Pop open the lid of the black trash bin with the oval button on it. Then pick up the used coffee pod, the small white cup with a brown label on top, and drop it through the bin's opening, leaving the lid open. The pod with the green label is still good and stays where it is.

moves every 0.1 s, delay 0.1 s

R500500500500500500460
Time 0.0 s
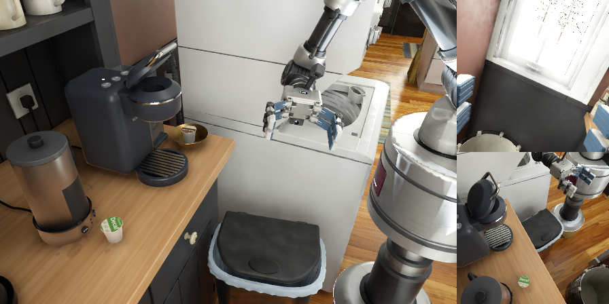C536 R538600393488507401401488511120e583523447

R500503501501501500460
R499509501502502499460
R497520502503505499460
R496532504506509498460
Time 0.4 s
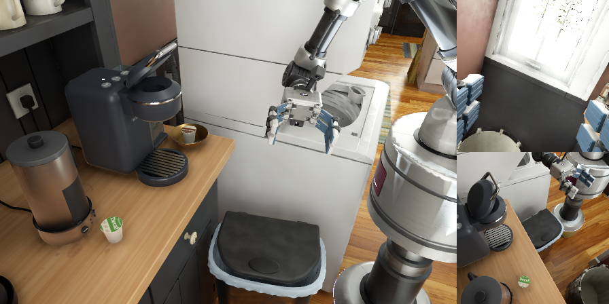C536 R538603394486509401402488513103e583523447

R495543506508512497460
R495550507509513496460
R494554508510514495460
R494554508510515495460
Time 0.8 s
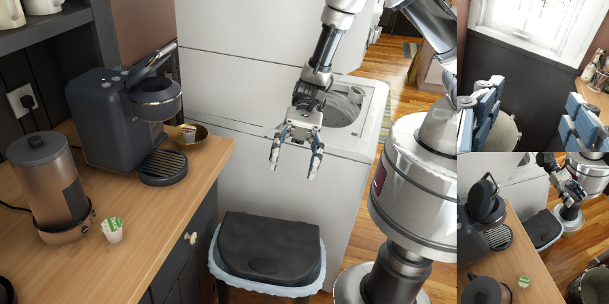C536 R536619396472518406404490527070e578529449

R494554508510515494460
R494555508510515493460
R494555509510515493460
R495554509509515493467
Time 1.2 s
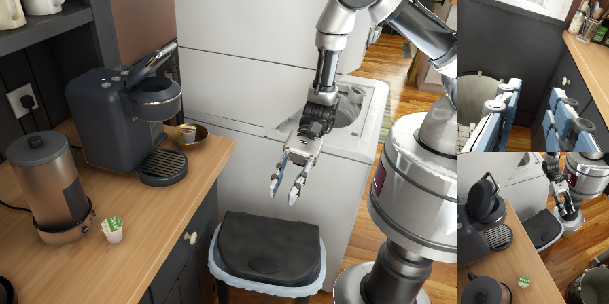C536 R533642399455534417411493546033e570538450

R495554509509515492500
R494554509508515492500
R494554510508515492500
R494554510507515492500
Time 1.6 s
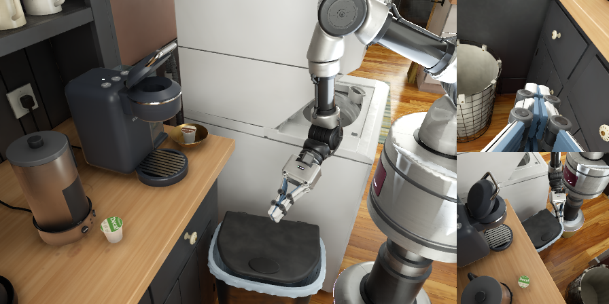C536 R531668404442550435424496565000e562552447

R494553510507516491500
R494554510507516491500
R494554510506515491500
R495553510505514491500
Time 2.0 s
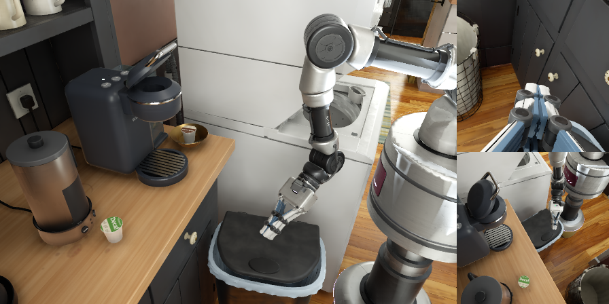C536 R529691408437563454440498580000e556567440

R495553508504512492500
R496553506503510493500
R497548504502507495500
R498540503502505497500
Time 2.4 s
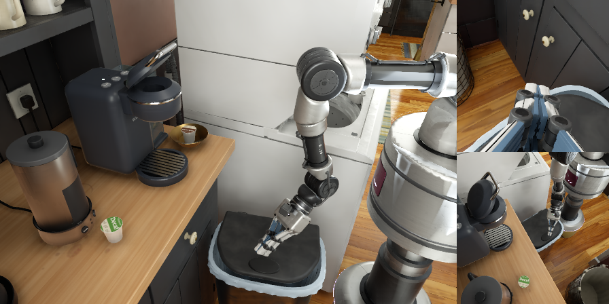C536 R527713411439572467453500588000e553584433

R499528501
R500518500
R500509501
hold
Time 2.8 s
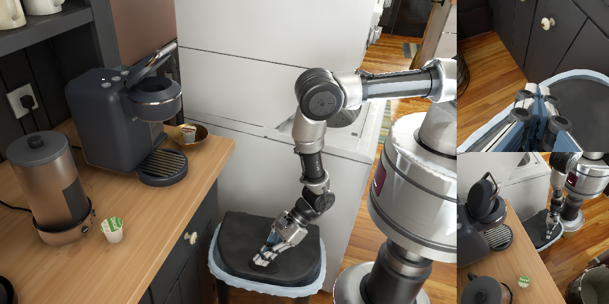C536 R527724412439573470455500590000e553596431

hold
hold
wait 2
R500502499
R500505499
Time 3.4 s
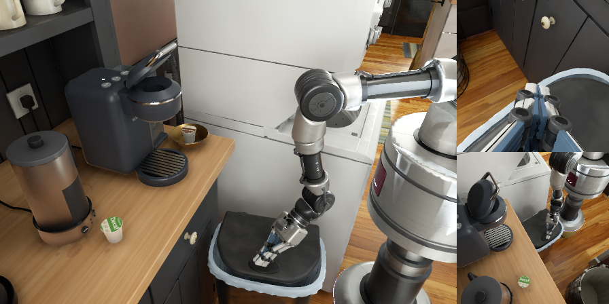C536 R527725412439573470455500590000e553596432

R500506499
R499506500
R500506500
R500506500
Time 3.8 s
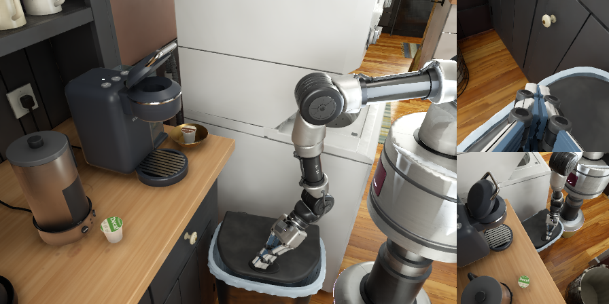C536 R526727412439573470455500590000e553599431

R500506500
R500506500
R500506500
R500507500
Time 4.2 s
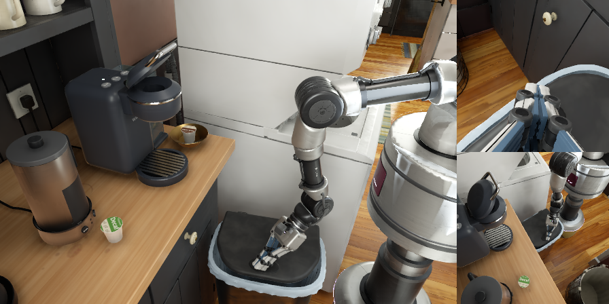C536 R526729412439573470455500590000e554601431

R500508500
R500500500
hold
hold
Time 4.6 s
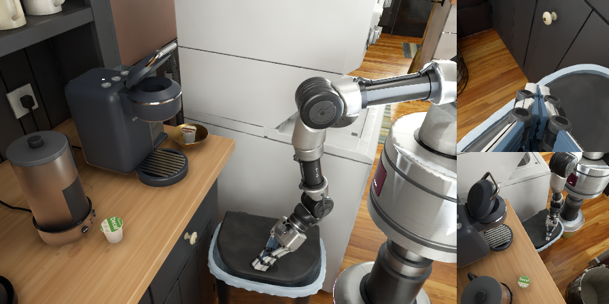C536 R526729412439573470455500590000e554601431

hold
hold
hold
R478495495
R457488489
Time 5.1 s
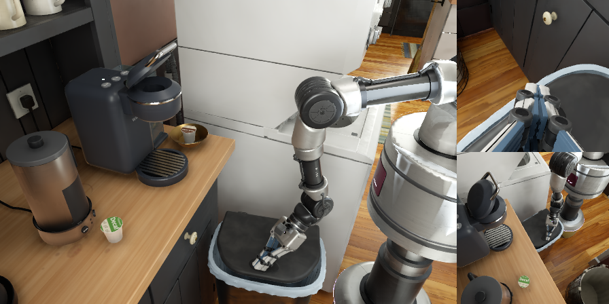C536 R526729412439573470455500590000e554601431

R448479481
R457473477
R467467478
R480467485
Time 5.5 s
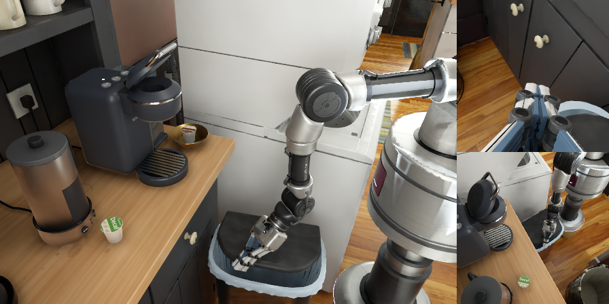C536 R508721405439573470455500589000e553592425

R488470491
R495477495
R499488498
R499496500
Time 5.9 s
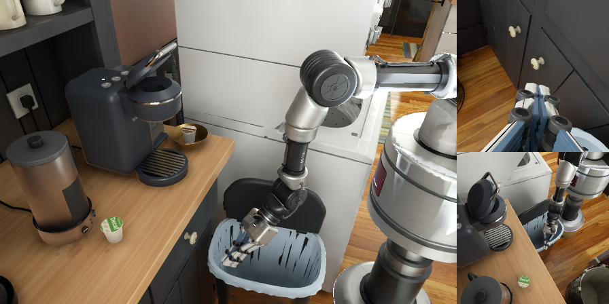C536 R503709401439573470456500590000e554580421

hold
hold
R502493504500501500540
R503483508500501500540
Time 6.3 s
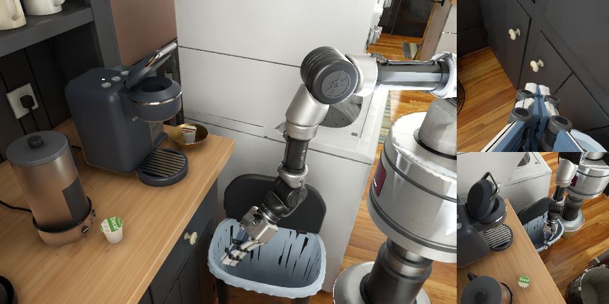C536 R502708401439573470456500590000e554580421

R505468515499502501540
R508459520499503501540
R509453524500503501540
R508452524500503501540
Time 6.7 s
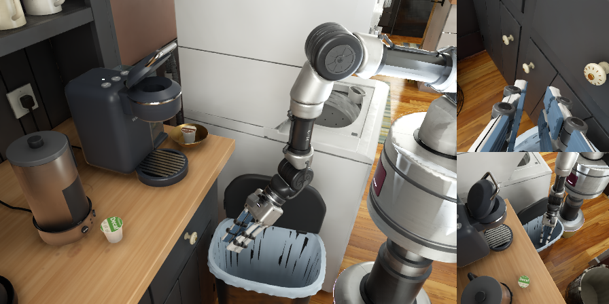C536 R505693408437572471459500591026e555568426

R507453525499503501535
R506453527499504501500
R504454529500504501500
R501456530500504501500
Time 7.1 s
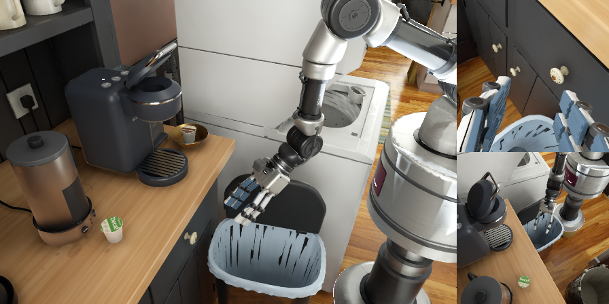C536 R509674418435571474463500593062e562549433

R497457533500504501500
R495458535499504501500
R492460537499504501500
R488463538500504501500
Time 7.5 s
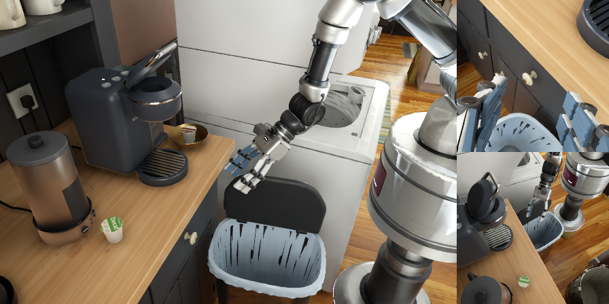C536 R508655432432570477469500595065e572533442

R483468540500505501500
R480471542500505502500
R477475543500505502500
R474479542500505502500
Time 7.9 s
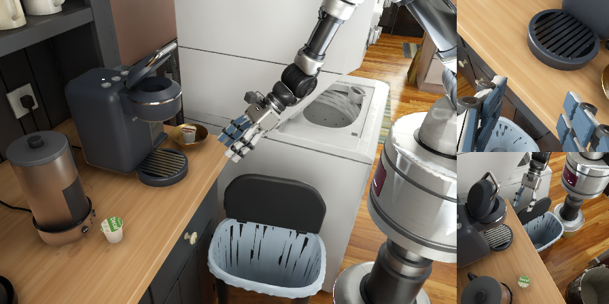C536 R501642450429568482475500597065e581525449

R471483542499505502500
R469488542499505501500
R467491543500505501500
R466495541500504502500
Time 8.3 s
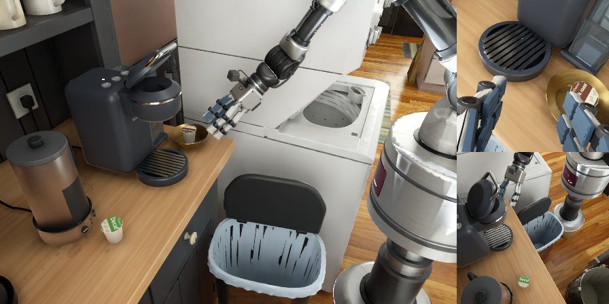C536 R491636465427567485481501598065e582527456

R469497535500504502500
R474500529500503501500
R481500519500503501500
R488500512
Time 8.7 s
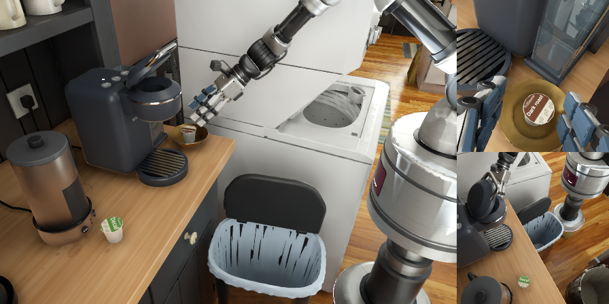C536 R477635482426566489486501599065e578534462

R495500505
hold
hold
hold
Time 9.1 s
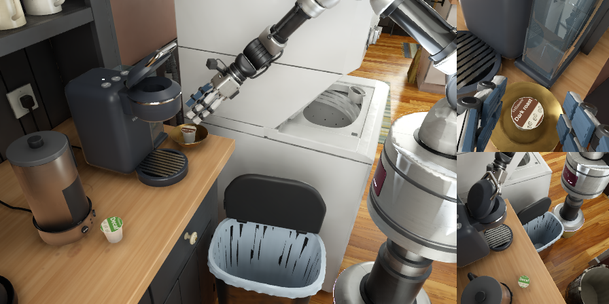C536 R475635484425566490487501599065e577537463

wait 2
R497506499
R494512499
R491521498
R489525498
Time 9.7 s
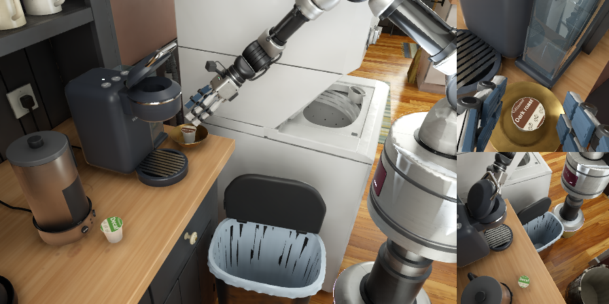C536 R474637484425566490487501599065e575539464

R489525498
R489520499
R492514499
R495509499
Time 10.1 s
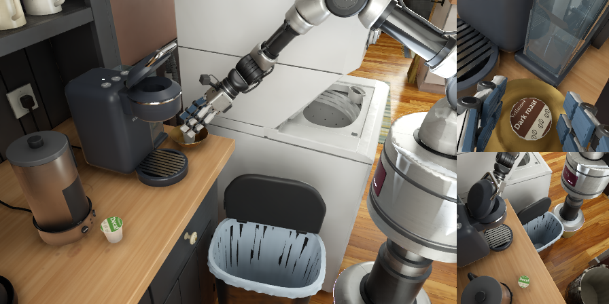C536 R469647483425566490487501599065e570547464

R497504500
R499501500
hold
hold
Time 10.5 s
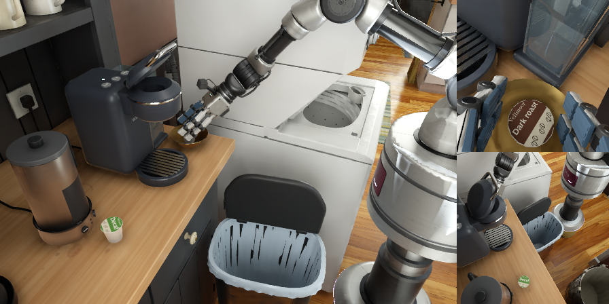C536 R468649483425565490487501599065e569550465

R500500500500500500477
hold
hold
hold
hold
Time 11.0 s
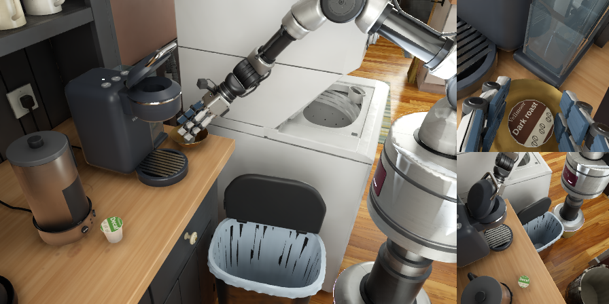C536 R468649483425565490487501599057e569550464

hold
R500496500
R500489500
R502478498
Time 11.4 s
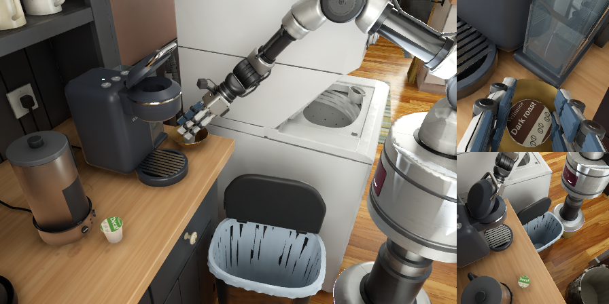C536 R468649483425565490487501599045e569549464

R506468494
R509467491
R511476489
R509488491
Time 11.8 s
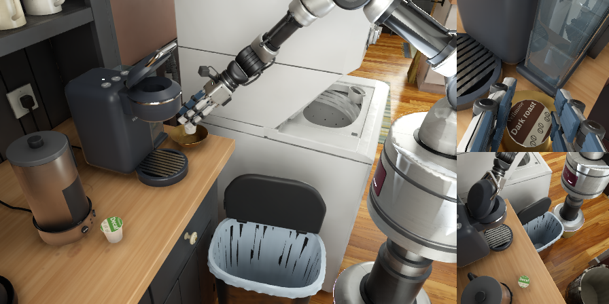C536 R469639481425565490488501599045e573540462

R504496495
R501499499
hold
hold
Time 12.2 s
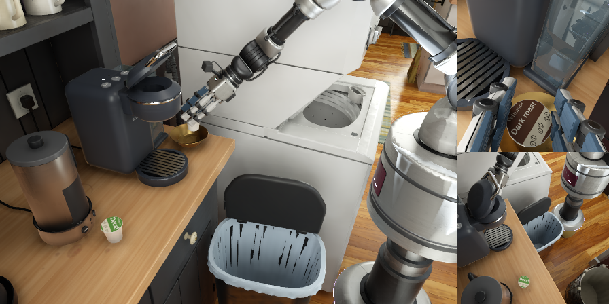C536 R472634478425565490487501599045e575536460

R506499496500499500500
R514498489501498499500
R527497479501497498500
R537498470501496497500
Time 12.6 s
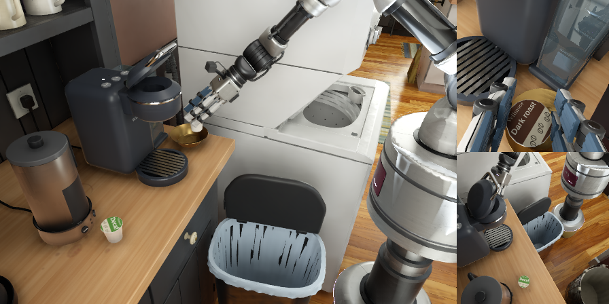C536 R476634475426566489486500599045e577534459

R542502465500495497500
R543506464500495496500
R542512464501495496500
R540517464501495496500
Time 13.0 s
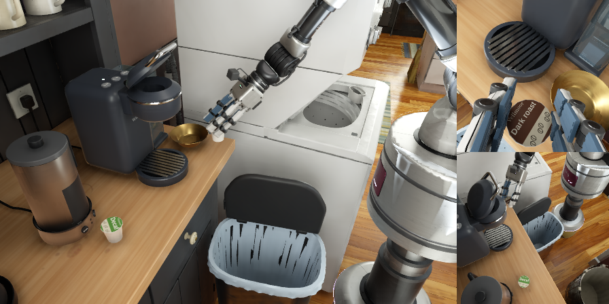C536 R493635461430569485480500598045e583525454

R537525464500494496500
R533531466500494496500
R528536469501495496500
R525541470501496496500
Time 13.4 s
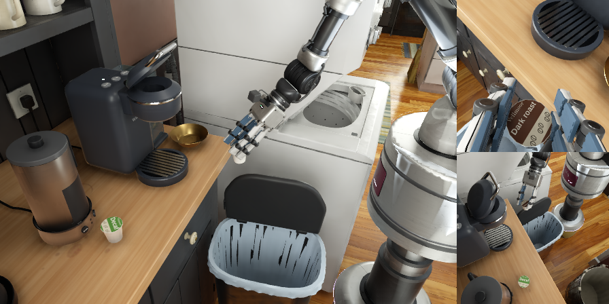C536 R506643448434573481473500596045e583523449

R521545474501496497500
R517548477500497498500
R514549479500497498500
R512550480501497497500
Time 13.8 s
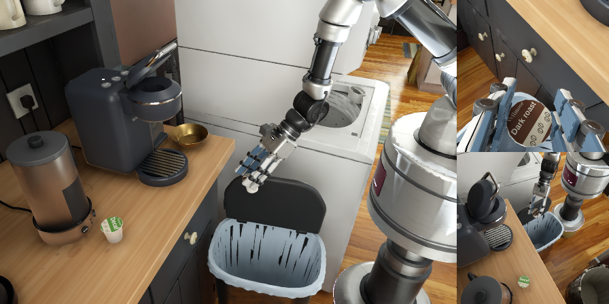C536 R516665436438576479468500595045e573533446

R510550480501497498500
R511551481501497498500
R510551483501497498500
R510552484500498498500
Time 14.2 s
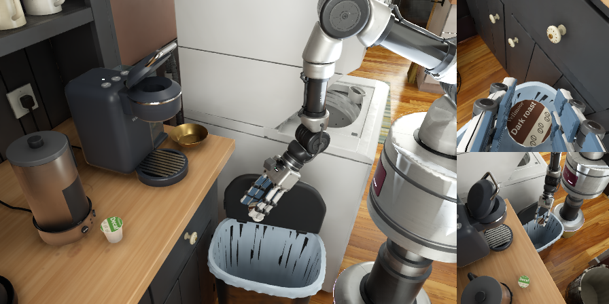C536 R520686427442578477463500593045e561551442

R508553487500498498500
R506552490
R504545493
R502535496
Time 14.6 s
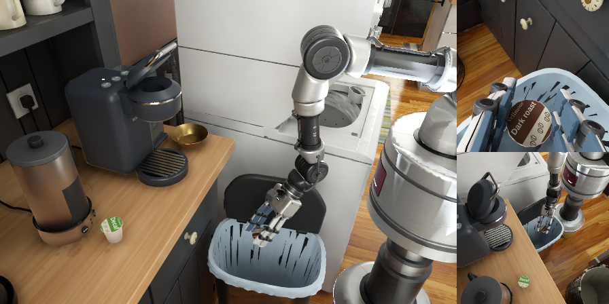C536 R523708422444579476461500592045e554573438

R501523499
R501514500
R500506501
hold
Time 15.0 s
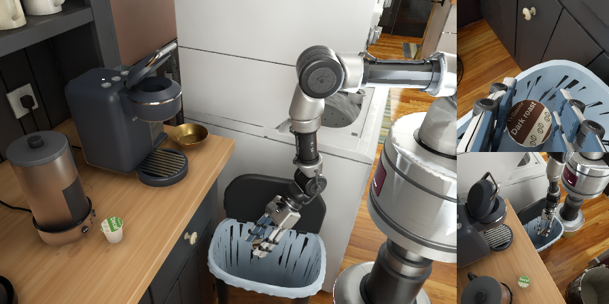C536 R523717421444579476461500592045e553584437

R500500500
hold
R500500500500500500540
R500499500500500500540
R500498500500500500540
